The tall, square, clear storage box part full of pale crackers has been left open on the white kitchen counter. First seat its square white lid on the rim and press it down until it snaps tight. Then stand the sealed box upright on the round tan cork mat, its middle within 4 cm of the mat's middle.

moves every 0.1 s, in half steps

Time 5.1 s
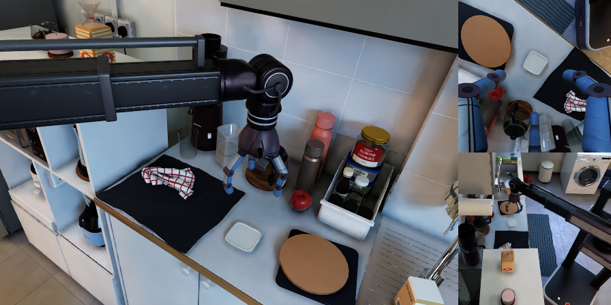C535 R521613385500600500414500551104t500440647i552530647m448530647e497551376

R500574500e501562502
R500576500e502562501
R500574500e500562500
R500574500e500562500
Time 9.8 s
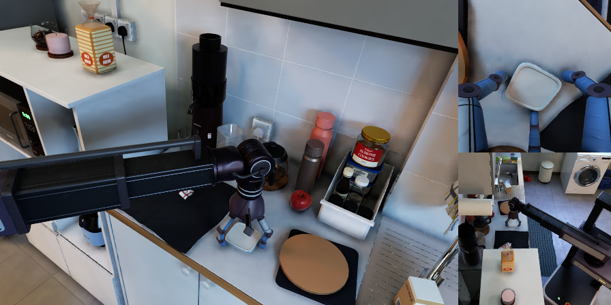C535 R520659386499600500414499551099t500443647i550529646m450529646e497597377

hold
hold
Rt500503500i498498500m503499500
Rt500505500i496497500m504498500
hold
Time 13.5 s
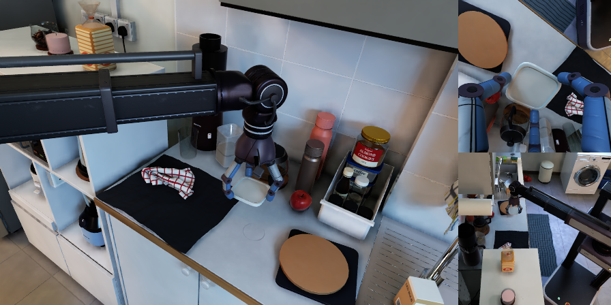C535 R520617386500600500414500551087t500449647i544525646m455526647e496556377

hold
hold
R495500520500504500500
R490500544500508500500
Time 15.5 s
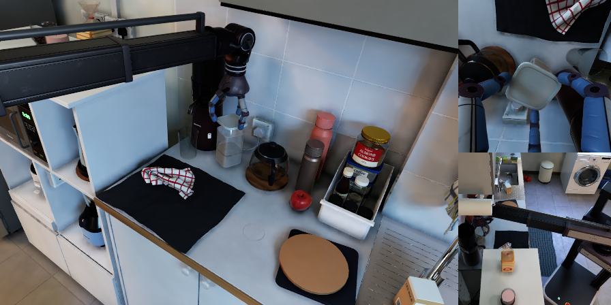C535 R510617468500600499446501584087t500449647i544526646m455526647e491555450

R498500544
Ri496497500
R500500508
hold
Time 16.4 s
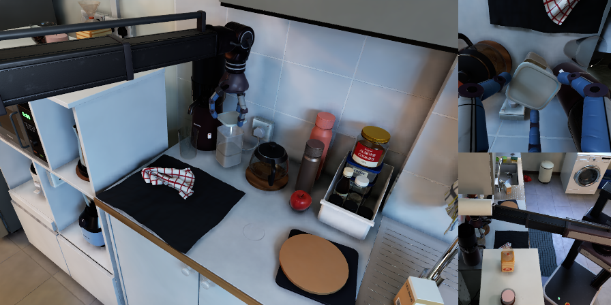C535 R510617472500600500448500585087t500449647i544525647m455526647e491556455

R500550500e501550502
R500552500e501552502
R500540500e501542502
hold
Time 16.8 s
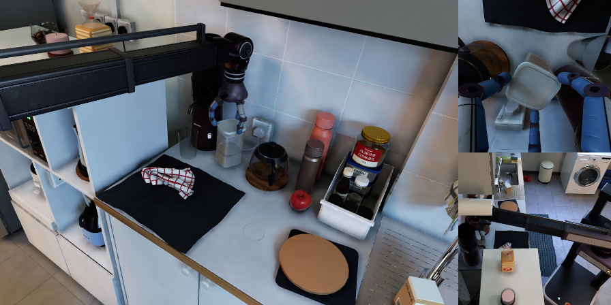C535 R510625472500600500448500585087t500449647i544525647m455526647e491563455

hold
R500502500
Ri495499500
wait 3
R500502500
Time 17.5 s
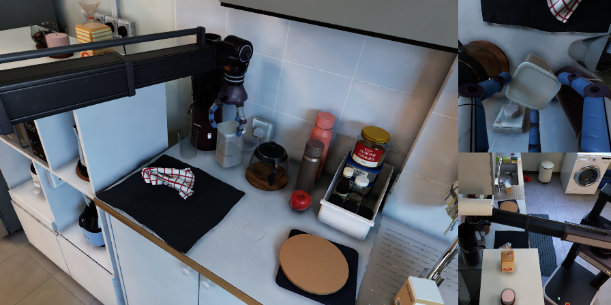C535 R510626472500600500448500585087t500449647i544526647m455526647e491565455

R500504500
R500506500
R500508500
R500510500
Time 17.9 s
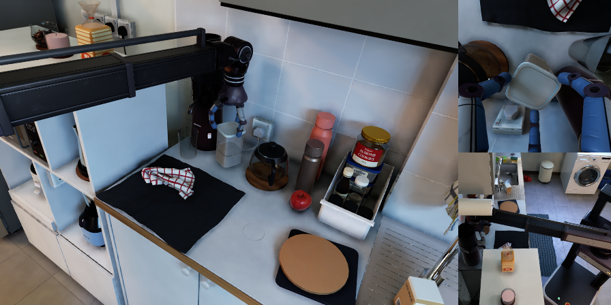C535 R510627472500600500448500585087t500449647i544526647m455526647e491565455

R500510500
R500510500
R500510500
R500510500
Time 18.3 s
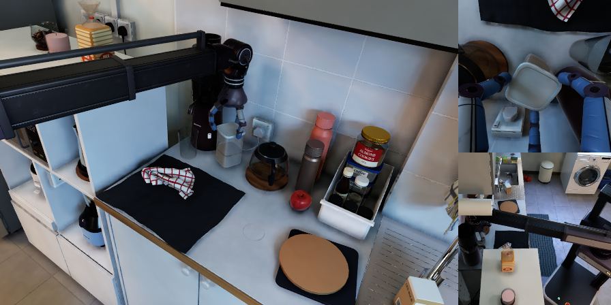C535 R510629472500600500448500585087t500449647i544526647m455526647e491567455

hold
R500498500
hold
hold
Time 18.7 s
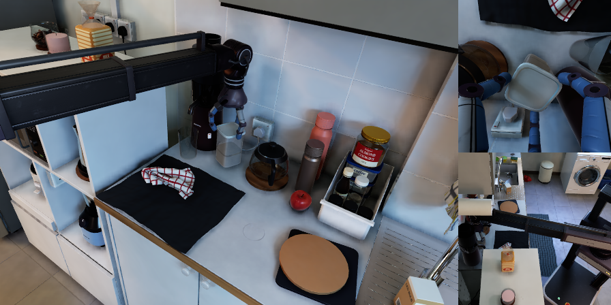C535 R510629472500600500448500585087t500449647i544526647m455526647e491567455

hold
R500500500
Rt500507499i489494499m510495499
Rt500518497i476486495m524487495
Rt500529493i463479487m537479488
Rt500532492i459477484m541477485
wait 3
R500502500i459479484m541479485
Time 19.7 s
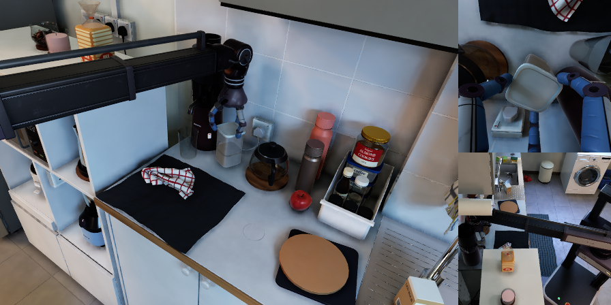C535 R510629472500600500448500585082t500452646i543524646m456525646e491567455

R500504500
R500508500
R500510500
R500510500
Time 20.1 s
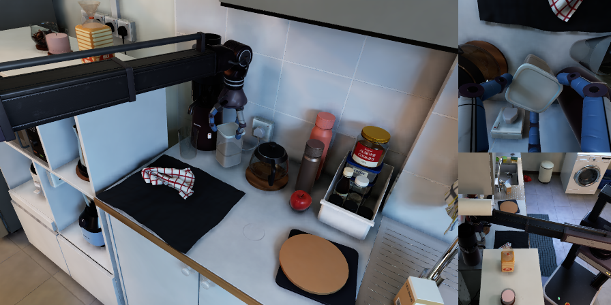C535 R510630471500600501448500585082t500452646i543524646m456525646e491568455

R501510502
R501510502i461478485m540478486
R502502501e500498500
hold
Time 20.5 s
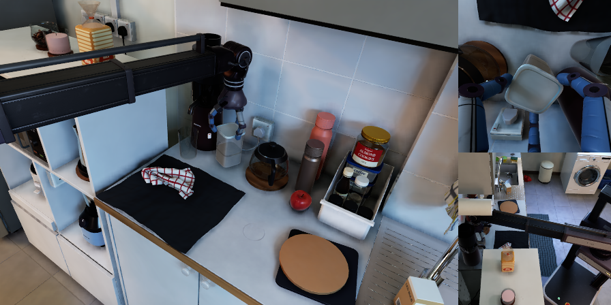C535 R510630471500600501448500585082t500452646i542524646m455524646e491569455

hold
hold
hold
R501496502
R501484502e500482500
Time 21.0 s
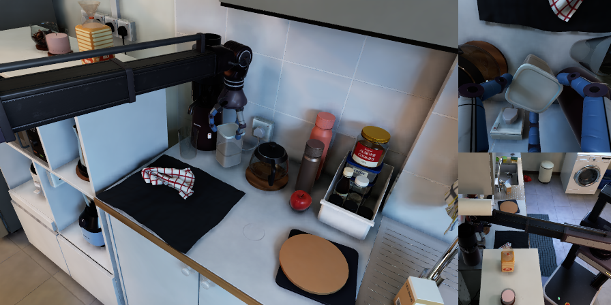C535 R510630471500600501448500585082t500452646i543524646m456524646e491568454

R501466502e501464502
R501450502e501450502
R500444500e500446500
R500456500e500458500
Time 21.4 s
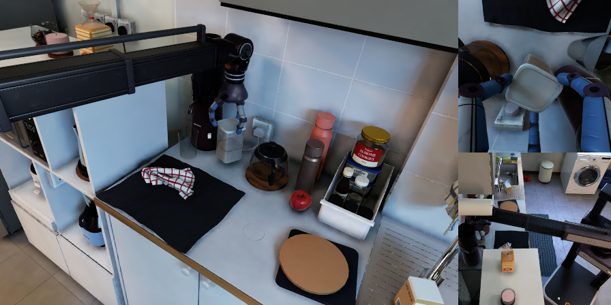C535 R510624472500600500448500585082t500452646i543524646m456524646e491562455

hold
hold
hold
hold
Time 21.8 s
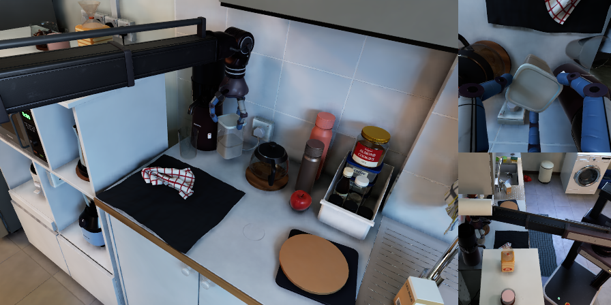C535 R510621472500600500448500585082t500452646i543524646m456524646e491559455

R491500482
R483500461
R472500429
R466500404
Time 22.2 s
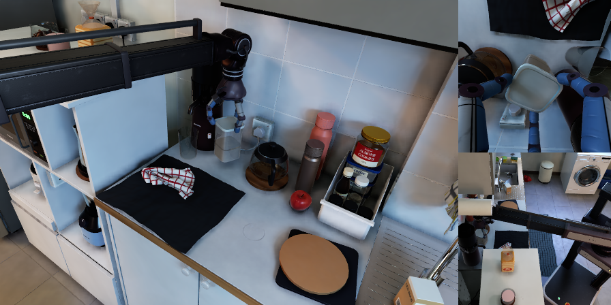C535 R507621465500600500448500585082t500452646i543524646m456524646e489559450

R468500380
R475500368
R489500360
R499500359
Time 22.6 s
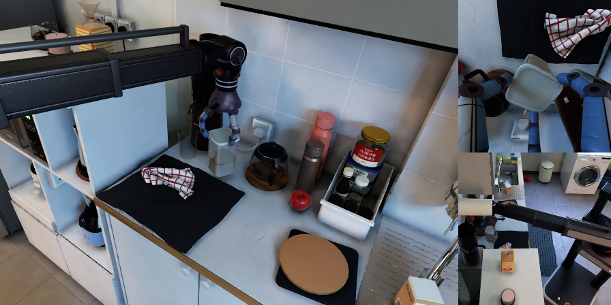C535 R504621445500600501448500585082t500452646i543524646m456524646e484559432

R516500358
R529500361
R543500365
R554500368
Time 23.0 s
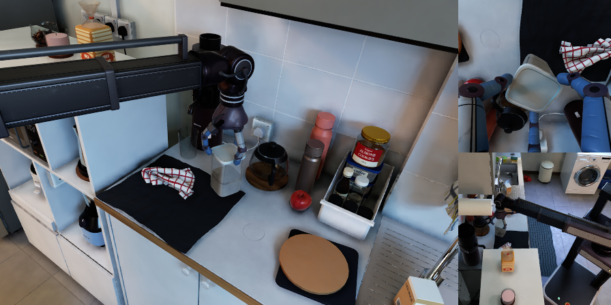C535 R508621423500600501448499585082t500452646i543524646m456524646e486559412

R564500374
R573500377498498501500
R581500381
R589500388
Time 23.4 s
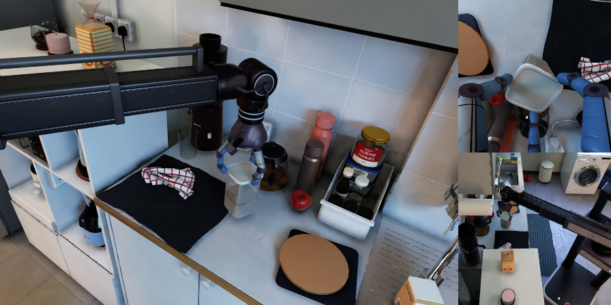C535 R519621403500600500447500585082t500452646i543524646m456524646e495559395

R594500392
R600500397
R603500402
R609500407
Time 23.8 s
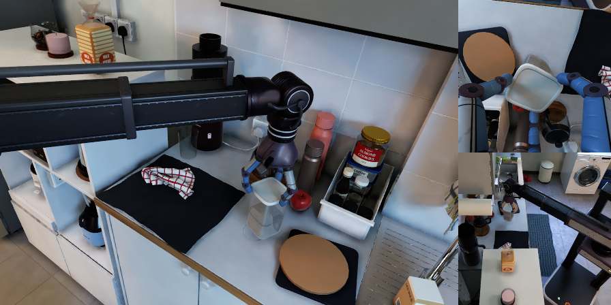C535 R535621387499600500447500585082t500452646i543524646m456524646e510559381

R612500412
R613500416
R611500423
R602500434
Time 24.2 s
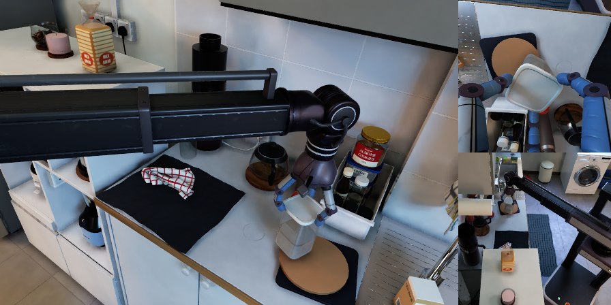C535 R553621374499600500447500585082t500452646i543524646m456524646e527559369

R583500449
R564500461
R538500479
hold
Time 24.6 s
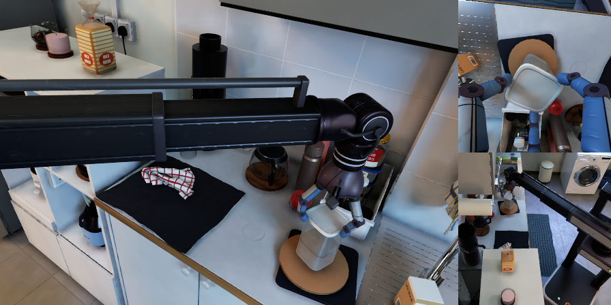C535 R563621368500600500447500585082t500452646i543524646m456524646e538559363

R505500496
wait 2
R500500500
hold
R500502500
R500504500
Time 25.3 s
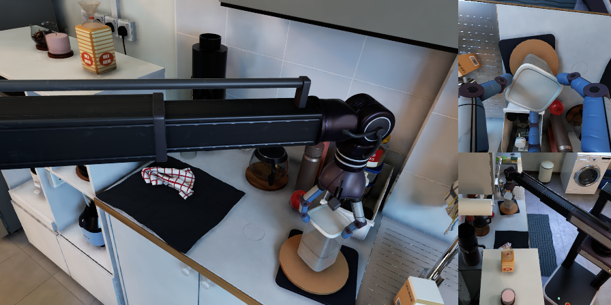C535 R563621368500600500447500585082t500452646i543524646m456524646e539559363

R500506500
R500508500
R500510500
R500512500
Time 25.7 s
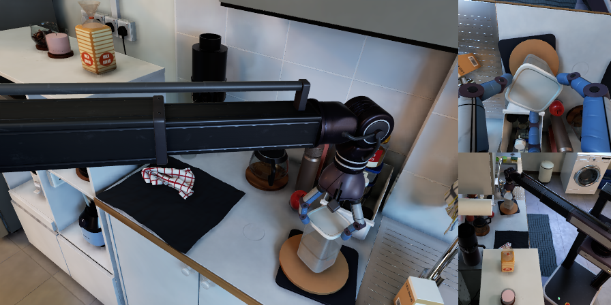C535 R563622368500600500447500585082t500452646i543524646m456524646e539560363

R500512500
R498512501
R498512501
R498512501
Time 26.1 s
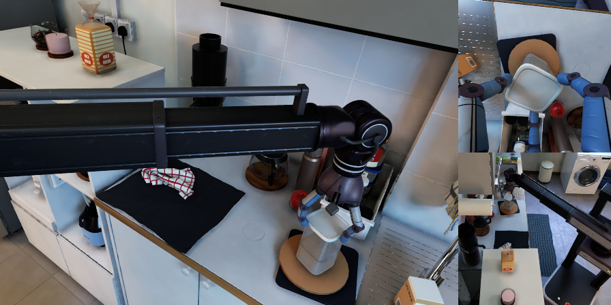C535 R563624368500600500447500585082t500452646i543524646m456524646e539562363

R500512500
R500512500
R500512500
R500512500
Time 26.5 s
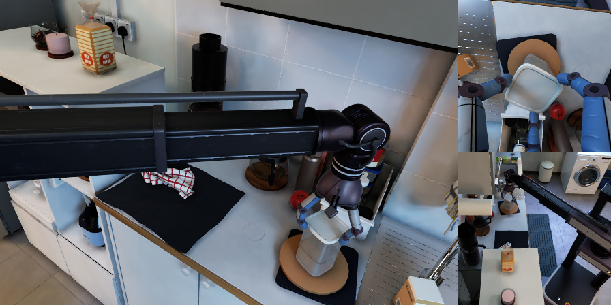C535 R563626367500600500447500585082t500452646i543524646m456524646e539564363

R500498500e500500500
Re501496502
R501496502
hold
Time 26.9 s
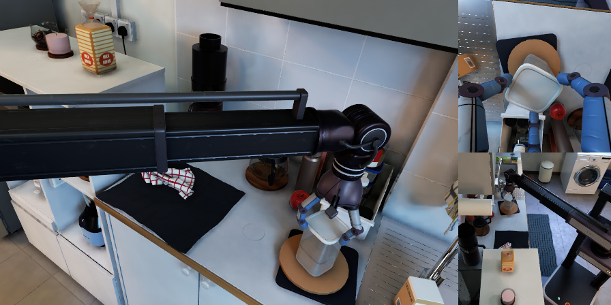C535 R563626367500600500447500585082t500452646i543524646m455524646e539564362

hold
Rt500526494i466481489m535481489
Rt500511499i485492498m516492498
Rt500499500i500500501m500500501
Rt500499500i501500500m499500500
Rt500499500i501501500m499500500
Rt500499500i501501500m499501500
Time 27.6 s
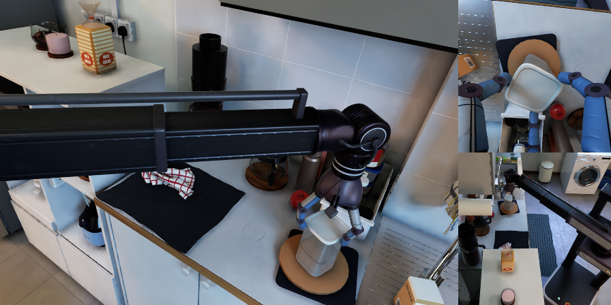C535 R563626368500600500447500585088t500449646i545525646m453525646e539564363

Rt500496500i503502500m497502500
Rt500491500i506504500m493505500
Rt500493500m495504500
Rt500496500i503502500m499502500
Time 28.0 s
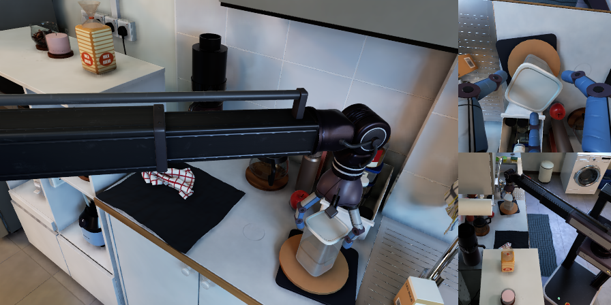C535 R563626368500600500447500585101t500441646i550529646m449529646e539564363

Rm501500500
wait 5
R500498500
R500488500e500488500
R500470500e500470500
R500448500e500454500
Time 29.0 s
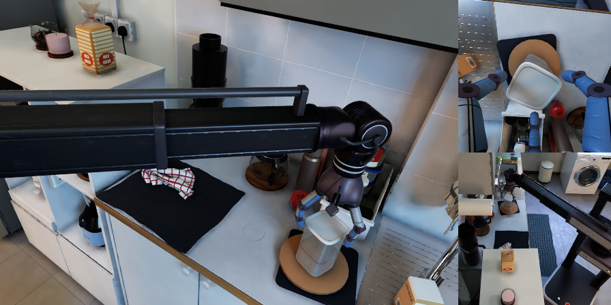C535 R563623368500600500447500585101t500442646i550529646m449529646e539563363

R500432500e500442500
R500424500e500438500
R500424500e500438500
R500432500e500438500
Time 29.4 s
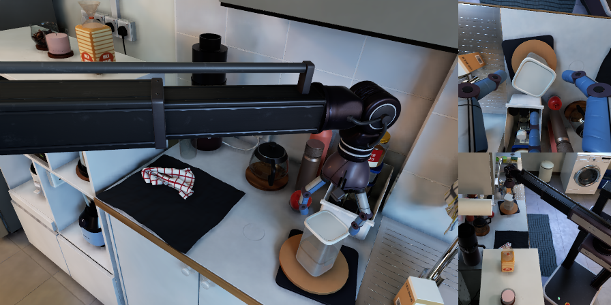C535 R563613368500600500447500585101t500442646i550529646m449529646e539553363

R498448501e500448500
hold
hold
hold
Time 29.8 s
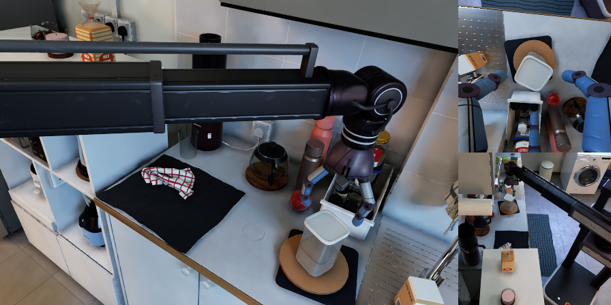C535 R563608368500600500447500585101t500442646i550529646m449529646e538547363

hold
hold
hold
hold
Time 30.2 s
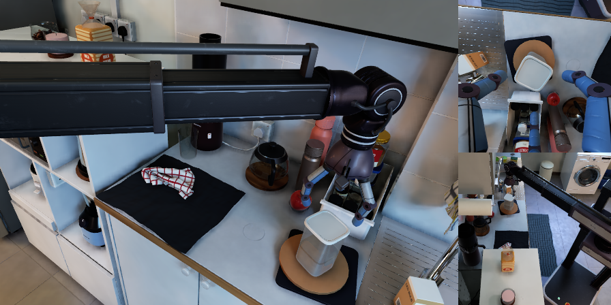C535 R563608368500600500447500585101t500442646i550529646m449529646e538547363

hold
hold
hold
hold
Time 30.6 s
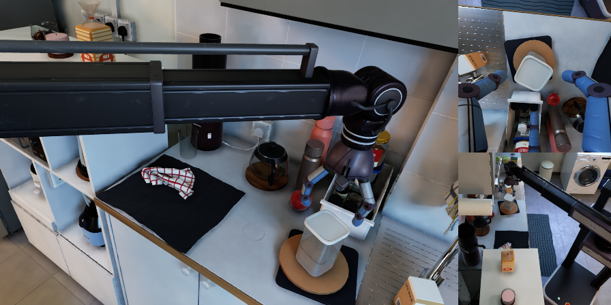C535 R563608368500600500447500585101t500442646i550529646m449529646e538547363

done
